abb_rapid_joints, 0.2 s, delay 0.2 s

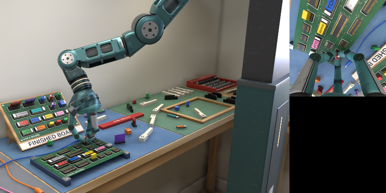R joints -48 33 41 31 -99 53, 320 347 42, 1 -1 -100, 99 -11 1, 7, tips 0 -12 152, 10 6 152, -10 6 152. Torso joints 811. Base. Camera -404 1022 469, 57 -77 -28, -80 -60 2
MoveAbsJ [-47.9,33.3,41.2,31.2,-99.0,52.5], vmax, fine, tool0;
g_MoveTo 7.4;
Set_thumb [0.0,-12.3,151.5];
Set_index [10.2,5.9,151.7];
Set_middle [-10.4,6.0,152.0];
Set_torso [811.0];
Set_base [0.0,0.0,0.0];

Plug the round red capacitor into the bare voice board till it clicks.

MoveAbsJ [-48.0,36.5,30.7,30.9,-92.9,49.0], vmax, fine, tool0;
g_MoveTo 10.5;
Set_thumb [0.0,7.3,139.9];
Set_index [-14.8,-8.6,132.5];
Set_middle [14.7,-8.5,132.7];
Set_base [0.1,0.0,0.0];
